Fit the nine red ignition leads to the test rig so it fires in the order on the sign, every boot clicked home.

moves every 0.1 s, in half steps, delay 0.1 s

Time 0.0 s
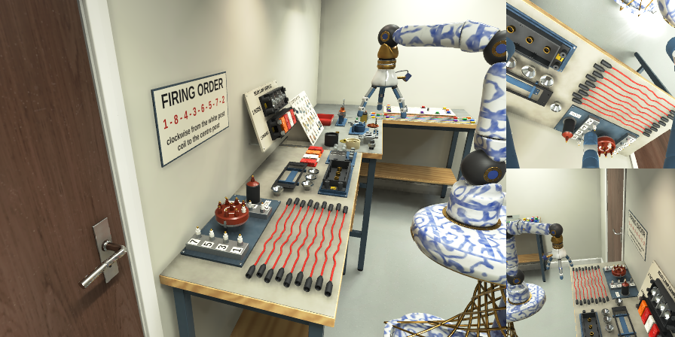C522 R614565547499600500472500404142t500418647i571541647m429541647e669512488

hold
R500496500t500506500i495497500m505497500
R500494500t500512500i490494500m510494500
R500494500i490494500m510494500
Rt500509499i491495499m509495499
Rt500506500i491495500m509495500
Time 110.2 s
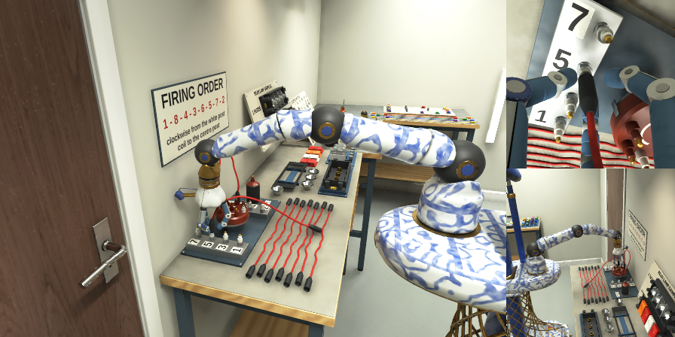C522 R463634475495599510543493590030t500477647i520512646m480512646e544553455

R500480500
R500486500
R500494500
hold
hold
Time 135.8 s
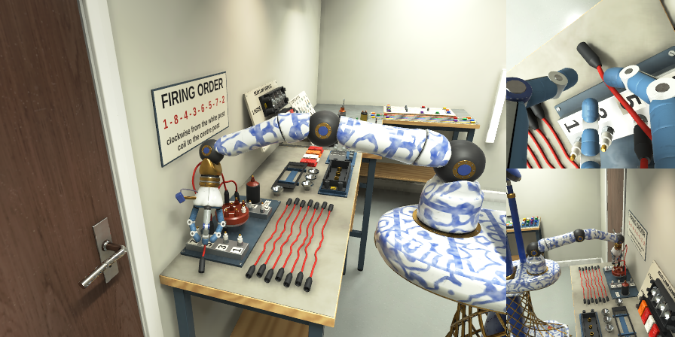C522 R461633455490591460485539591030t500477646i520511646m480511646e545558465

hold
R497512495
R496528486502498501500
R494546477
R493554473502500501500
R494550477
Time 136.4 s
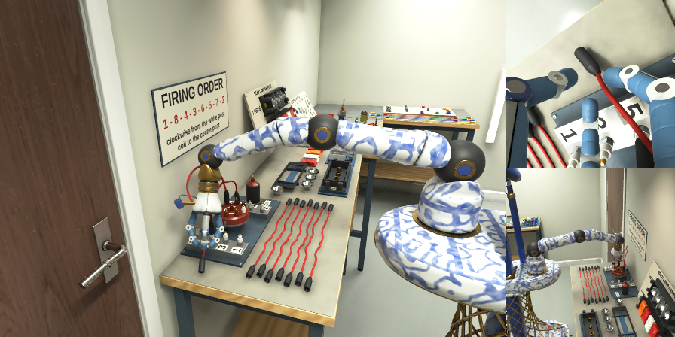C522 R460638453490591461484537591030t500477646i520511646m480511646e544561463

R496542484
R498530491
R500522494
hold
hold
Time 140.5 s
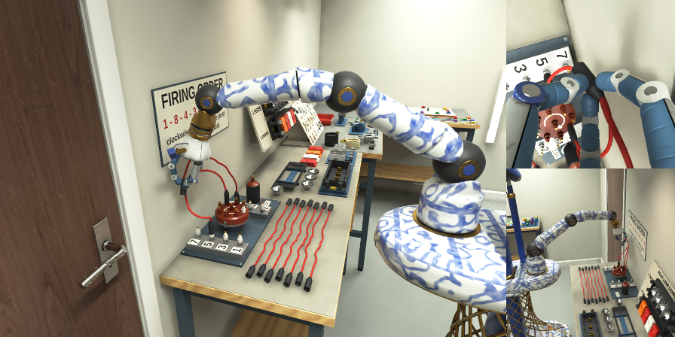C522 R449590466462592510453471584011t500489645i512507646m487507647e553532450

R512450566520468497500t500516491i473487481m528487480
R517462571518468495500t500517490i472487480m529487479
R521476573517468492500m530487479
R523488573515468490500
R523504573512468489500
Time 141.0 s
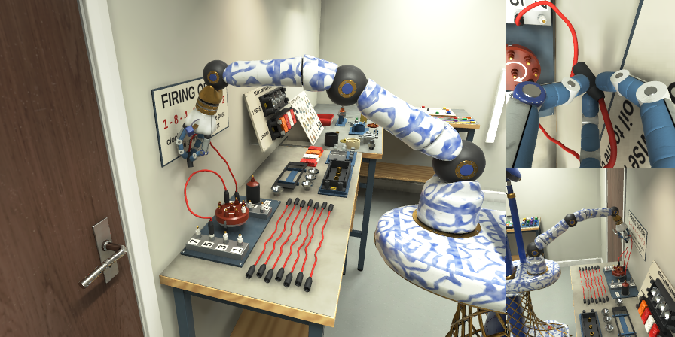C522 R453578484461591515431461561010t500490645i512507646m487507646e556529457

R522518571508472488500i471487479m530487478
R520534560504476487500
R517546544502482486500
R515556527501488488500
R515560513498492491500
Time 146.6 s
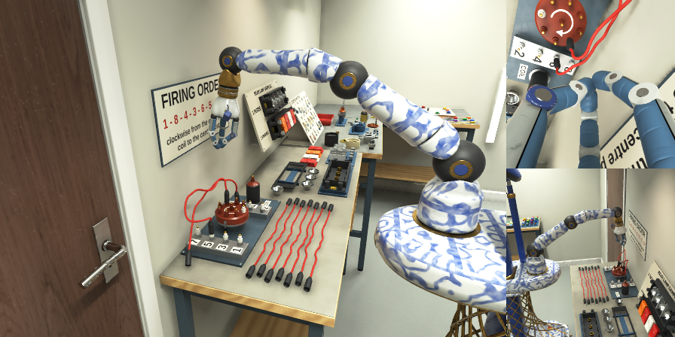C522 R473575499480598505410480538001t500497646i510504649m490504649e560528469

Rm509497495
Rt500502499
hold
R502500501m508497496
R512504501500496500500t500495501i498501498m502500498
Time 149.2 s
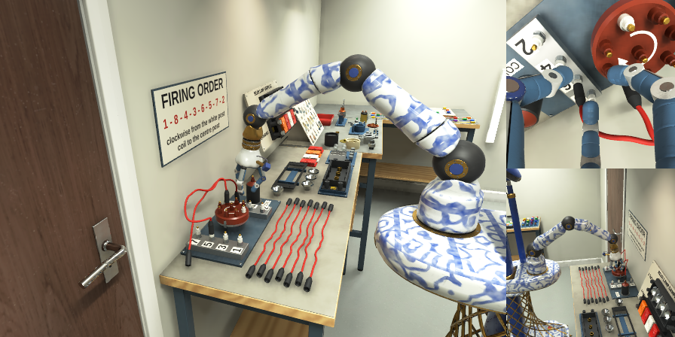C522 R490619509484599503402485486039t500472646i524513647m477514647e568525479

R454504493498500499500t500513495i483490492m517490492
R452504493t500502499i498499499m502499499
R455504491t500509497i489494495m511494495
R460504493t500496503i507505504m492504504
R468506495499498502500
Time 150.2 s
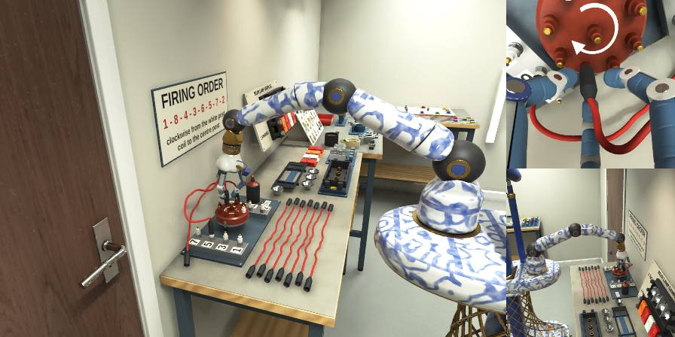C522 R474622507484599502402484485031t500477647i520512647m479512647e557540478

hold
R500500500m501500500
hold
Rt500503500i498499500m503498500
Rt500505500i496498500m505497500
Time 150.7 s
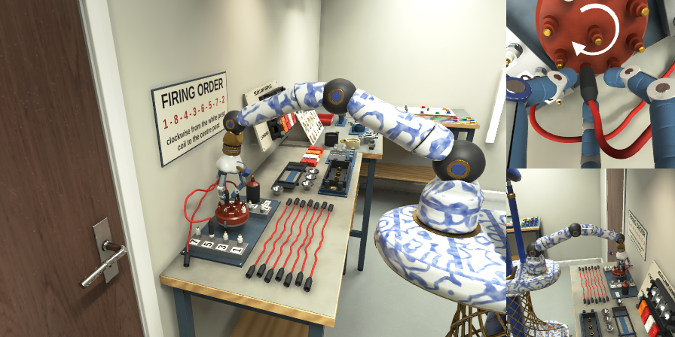C522 R474622507484599502402484485031t500477647i520512647m479512647e557540478

Rt500505500
Rt500505500i496498500m505497500
Rt500505500i496497500m505497500
Rt500505500i496497500m505497500
Rt500501500i496497500m505497500
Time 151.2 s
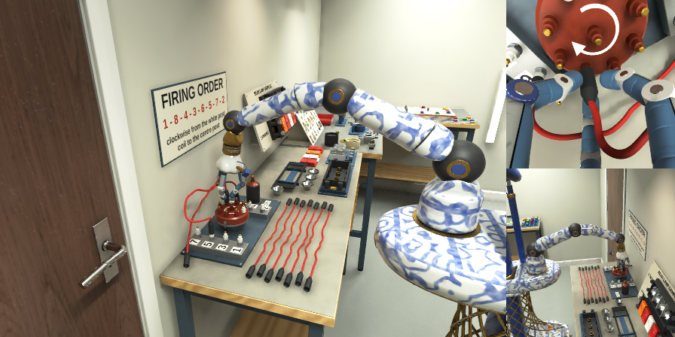C522 R474622507484599502402484485019t500483647i516509647m485509647e557540478

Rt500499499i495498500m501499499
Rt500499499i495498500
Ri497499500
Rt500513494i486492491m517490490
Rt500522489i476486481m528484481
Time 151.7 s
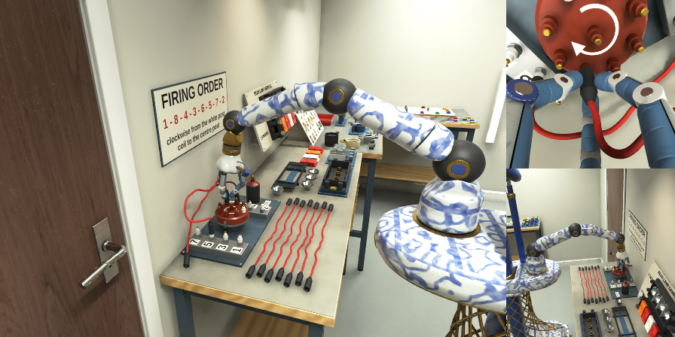C522 R474622507484599502402484485015t500483646i511506647m486508647e557540478

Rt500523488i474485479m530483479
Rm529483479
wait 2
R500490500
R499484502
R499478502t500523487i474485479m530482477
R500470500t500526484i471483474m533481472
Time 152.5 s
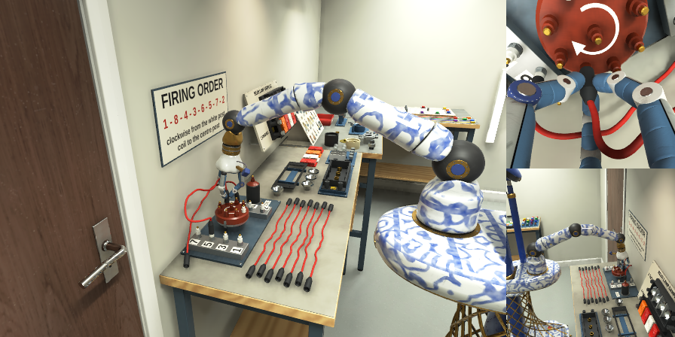C522 R474622507484599501402485486010t500485646i510505646m488507647e557540478

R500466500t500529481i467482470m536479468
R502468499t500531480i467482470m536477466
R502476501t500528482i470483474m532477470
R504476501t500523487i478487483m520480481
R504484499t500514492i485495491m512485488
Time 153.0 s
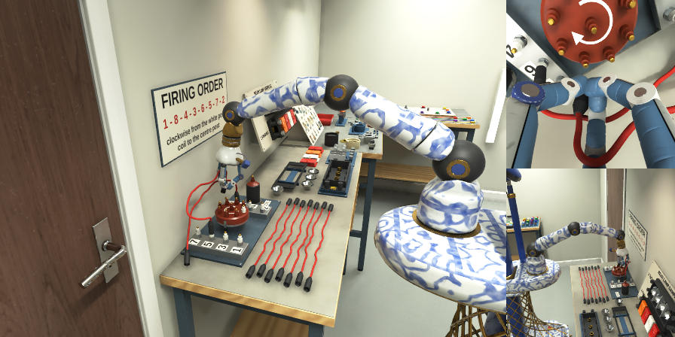C522 R474615507484599502402484486000t500490644i503498641m501508642e558537478

Ri486496492m511485489
Rt500500502i503505506m495495504
hold
Rt500502502i501504505m497494503
Rt500506500i498502502m503493500
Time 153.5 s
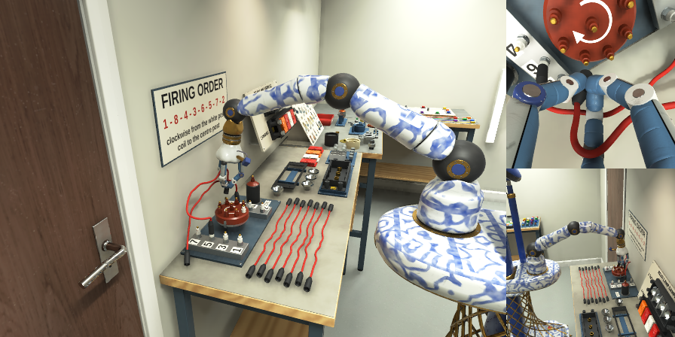C522 R474613507484599502402484486002t500488647i506501646m494507647e559536478

Rt500506499i495499500m506495499
Rt500507499i494498499
Rt500508499i493498499m506496498
R500498500
R502494501t500506497i493497496m508495495
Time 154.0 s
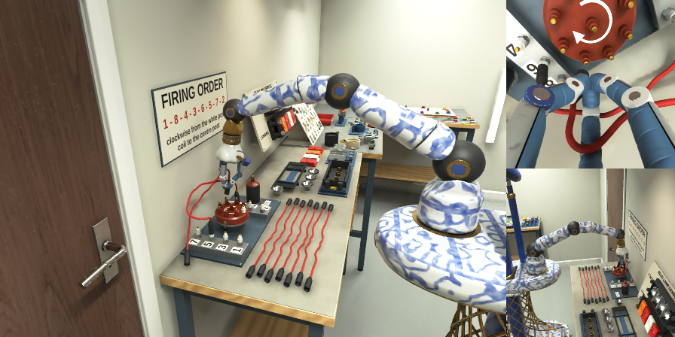C522 R474613507484599502402484486000t500492649i506503649m494504650e559536478

R506486500t500519489i477487484m524486483
R515476500t500529480i464480468m536479467
R523468498501500498500t500535473i459477457m541476456
R535462495499502496500t500534474m540476457
R548460491498502491500
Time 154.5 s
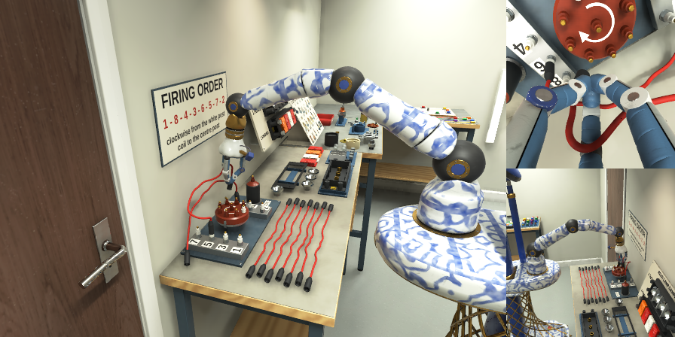C522 R478608506484599502402485486000t500495648i505502649m496504649e561532477

R560460488499504489500
R568462486499504489500
R573468483499504489500
R576476480498502491500
R577488476498502493500
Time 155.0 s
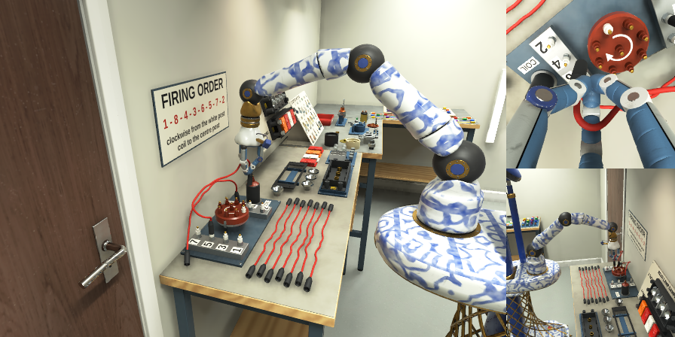C522 R495599503492600502401492489000t500495648i505502649m496504649e571518474

R579496472
R579502471
R580506469
R579508471
R577510470
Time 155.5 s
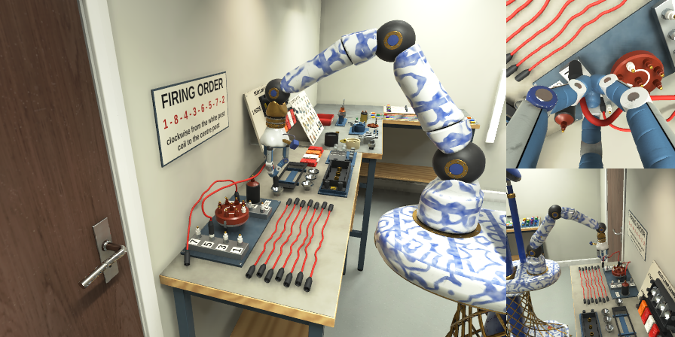C522 R515600495494600501401494489000t500495648i505502649m496504649e585505468

R566516471
R557528475
R544542477i459477458
R535552481
R526558482
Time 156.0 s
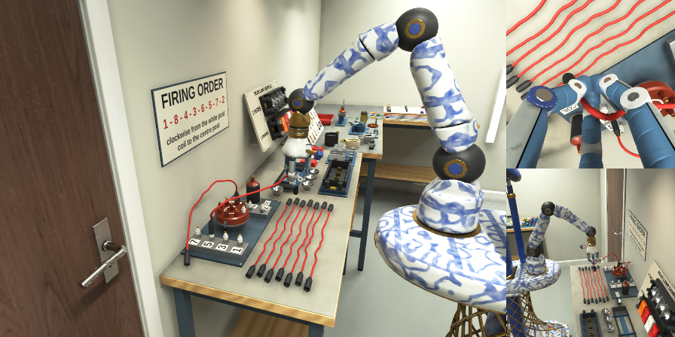C522 R530607489494600501401494489000t500495647i505502649m496504649e595499463

R519562483
R513562485
R508560488
R500556492
R496554493
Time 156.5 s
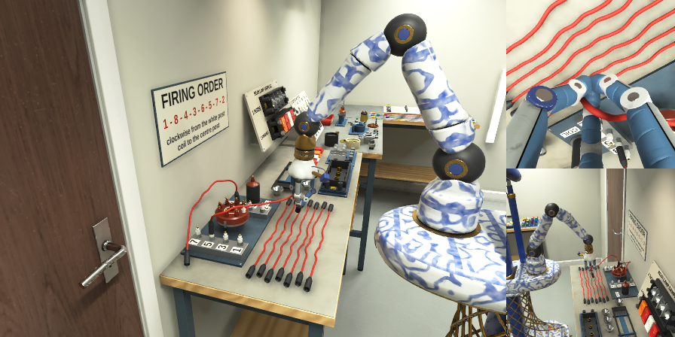C522 R534623485494600500401494489000t500495647i505502649m496504649e590502465

R493550494
R495544495
R497532497
R499520498
hold
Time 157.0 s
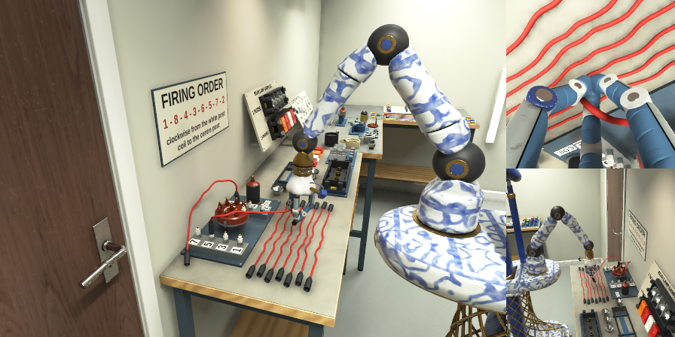C522 R532634484494600500401494489000t500495647i505502649m496504649e582507468

R500502500
hold
hold
R500506500t500531476i460478459m538477459
R500512500t500516487i475486477m524485477
R500516500t500487498i505503495m494502495
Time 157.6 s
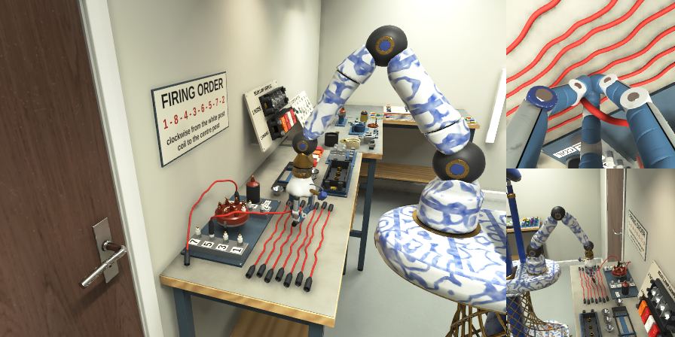C522 R532635484494600500401494489000t500495647i505502649m496504649e581508468

R502516501t500470499i527516498m472515498
Ri528518500m468518499
Rt500477501m467519499
Rm477513497
R500500500m485508497
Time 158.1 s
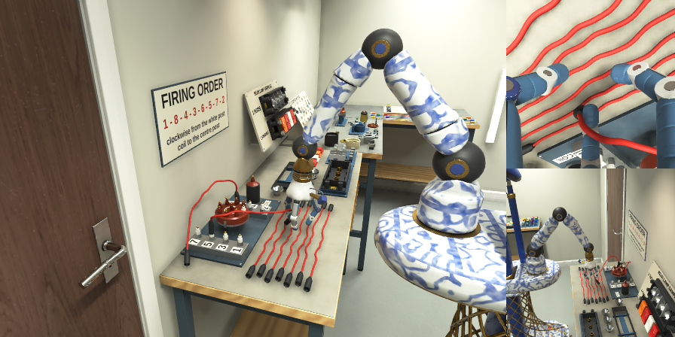C522 R532638484494600500401494489054t500466646i530517647m468518646e579510469

Rm492504499
Rm498501500
Rm502498501
Rm505497502
Rm506496502
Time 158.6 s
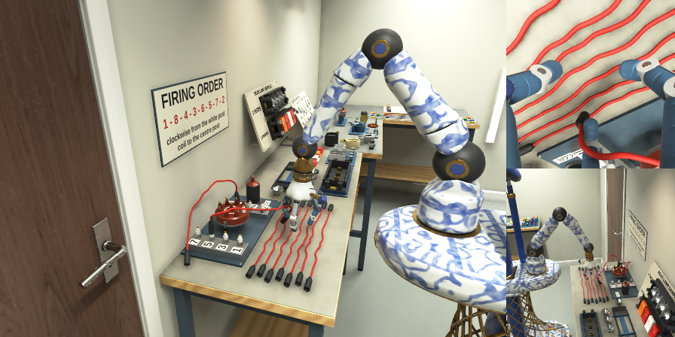C522 R532638484494600500401494489070t500461647i534519647m455526644e579510469

Rm507495502
Rm507495502
Rm506496501
Rm505496501
Rm504497500
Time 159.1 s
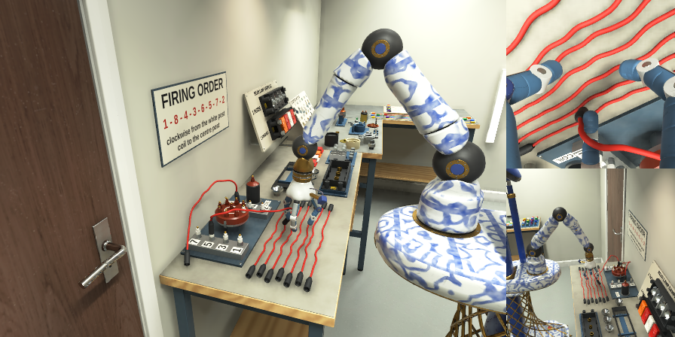C522 R532638484494600500401494489063t500461647i534519647m464521647e579510469

hold
hold
hold
R497496503504502501500
R493492509508504502500m499500500
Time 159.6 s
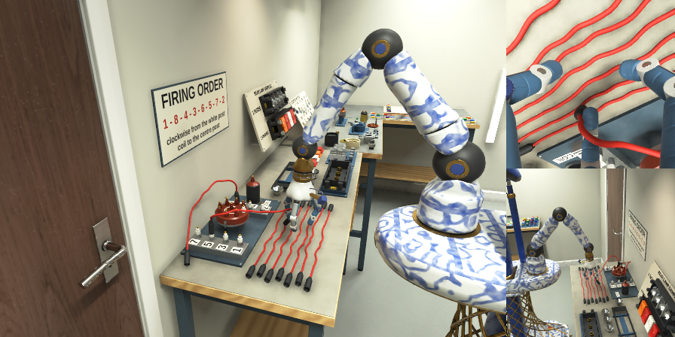C522 R532638484494600500401494489060t500461647i534519647m468518647e579510469

R487486515513506506500m499500499
R486478521516508509500m498501499
R486468521518508509500
R487458517518510509500
R487450515516510509500
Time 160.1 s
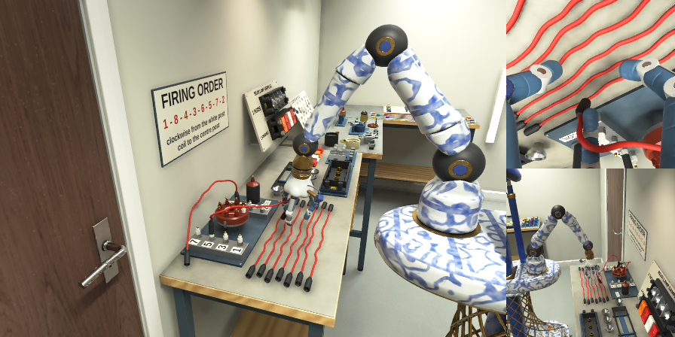C522 R529634488489599512401490494061t500461647i534520647m467519646e580507463

R491444510512510508500m499500500
R493440504503514505500
R490438497495520503500
R490434491487526502500m499500501
R489434487483528501500
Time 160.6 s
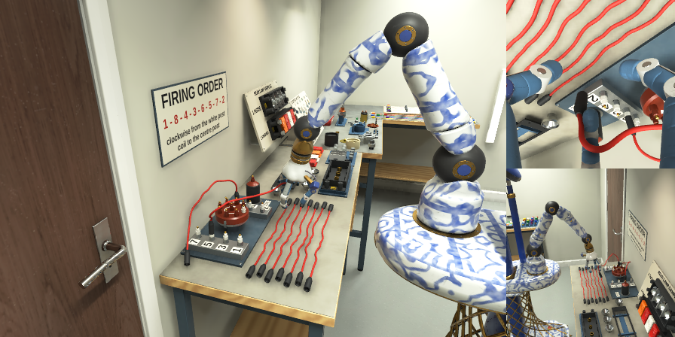C522 R527619490485597519401484505062t500461647i534520647m466520646e587501455

R492436485481528501500
R491440487481526501500
R494452490485520502500
R498470493489514501500
R497486497m500499500
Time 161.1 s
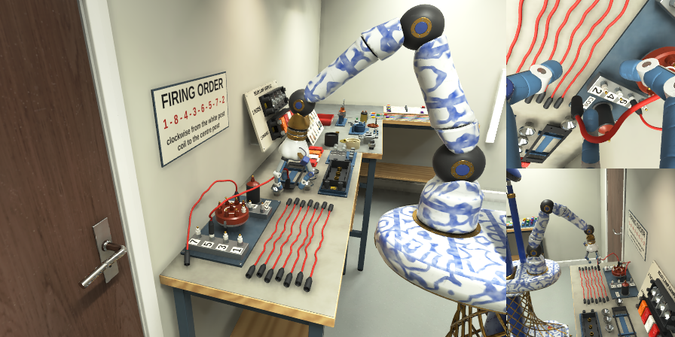C522 R525604486487599508406485530062t500461647i534520647m466520647e595498455

R498494499498502499500
hold
hold
Rm500500499
hold
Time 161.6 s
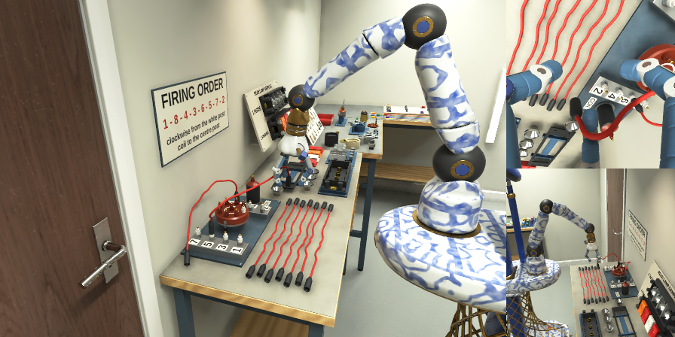C522 R524602486487599506407486533062t500461647i534520647m466519647e595498455

R502502501m500500499
R505512495502500499500
R513526491503502497500
R521546483505502495500
R529560477508502494500
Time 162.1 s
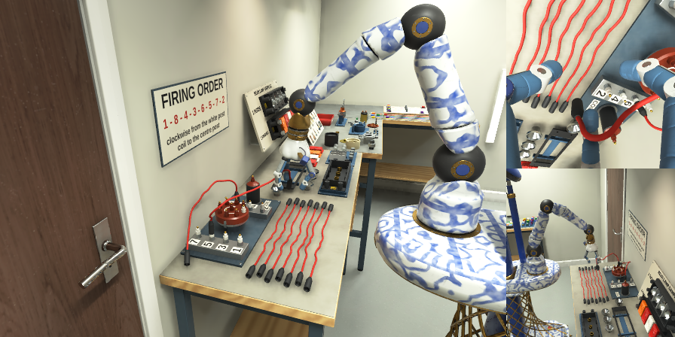C522 R526606484488599507407487534062t500461647i534520647m466520646e595498454

R532568474510500494500m500500501
R530570475508500494500
R524566480505500495500
R516564486505500497500m500499500
R509558490
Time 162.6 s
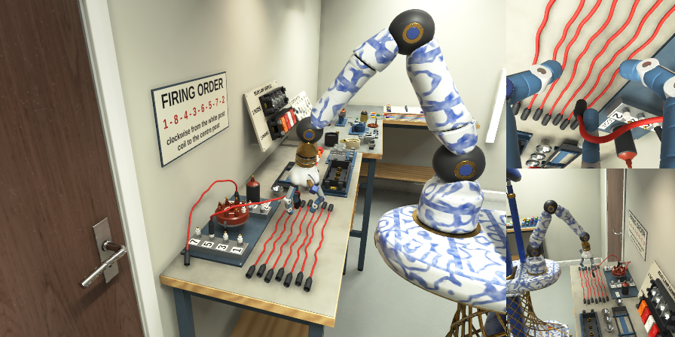C522 R533623479493599513406489533062t500461647i534520647m467520647e588500452

R506556493
R503554497m499499500
R503552497
R501540496
R501526498
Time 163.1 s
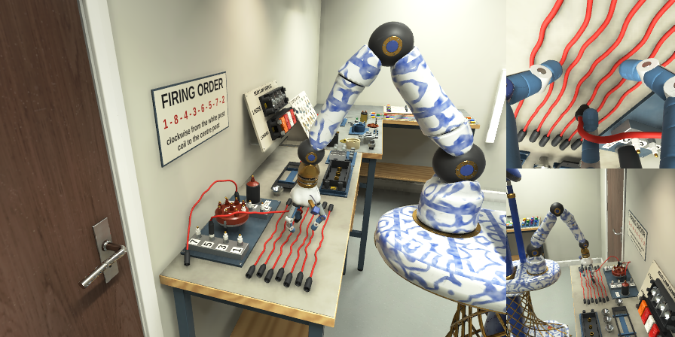C522 R534638477493599514406489533061t500461647i534520647m466519647e578506452

R500512500
R500504500m499500500
hold
hold
Rm495503500
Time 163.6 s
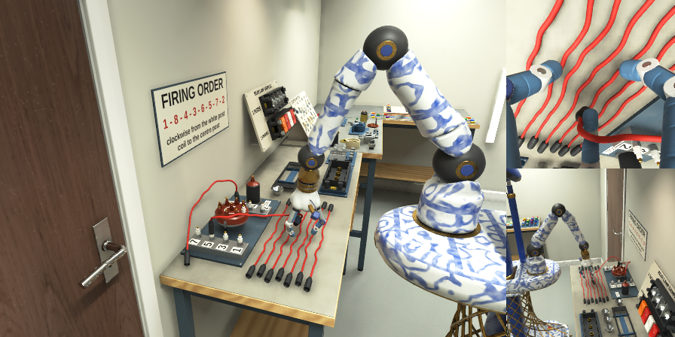C522 R534640477493599514406489533062t500461647i534520647m466519647e575508453

Rm481511500
Rm481511500
Rm480511499
Rm480511496
Rm480511495
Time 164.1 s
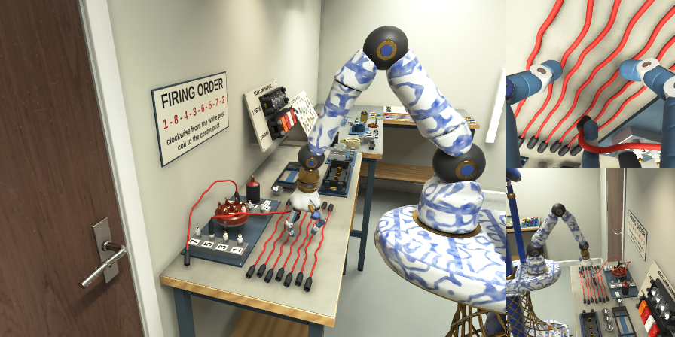C522 R534640477493599514406489533077t500461647i534520647m446531647e575508453

Rm481511494
Rm485508495
Rm489506496
R502500501m491505496
Rm492504497
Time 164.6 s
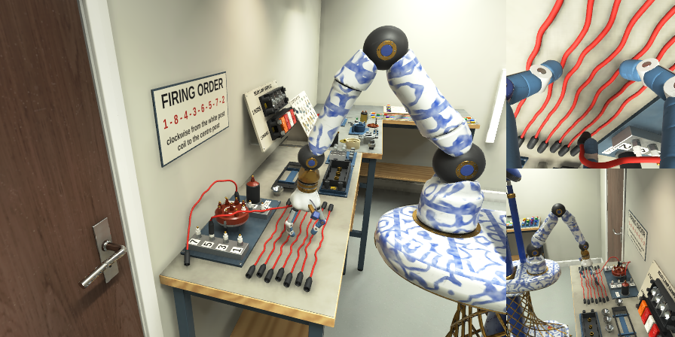C522 R534640477493599514406489533095t500461647i534520647m423545640e575508453

Rm493504497
Rm493503497
Rm493503496
Rm493503496
Rm494503496
